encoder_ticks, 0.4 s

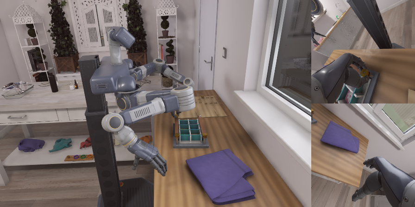R joints 45 102 89 111 -76 -115 -135, 140 -526 202, 0 0 -100, 96 -27 0, 96, tips 15 -12 123, 21 106 124, 4 106 125, -13 107 122, -28 104 102. L joints 36 91 -107 85 133 -79 -104, 387 108 93, -3 -3 -100, 79 61 -4, 19, tips 16 -30 124, 24 -64 125, 7 -64 125, -10 -40 63, -21 -40 57. Torso joints 529. Base. Camera 113 -1178 755, 10 91 -40, 99 -13 -5
2555,3204,3060,3309,1185,744,516,96,15,-12,123,21,106,124,4,106,125,-13,107,122,-28,104,102,2453,3088,836,3010,3561,1144,866,19,16,-30,124,24,-64,125,7,-64,125,-10,-40,63,-21,-40,57,529,0,0,2048

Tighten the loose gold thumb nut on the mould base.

2557,3205,3060,3307,1184,742,515,96,15,-12,123,21,106,124,4,106,125,-13,107,122,-28,104,102,2255,3097,823,2921,3455,899,510,4,17,-57,114,22,-52,121,6,-52,120,-10,-40,59,-21,-40,54,529,0,0,2048
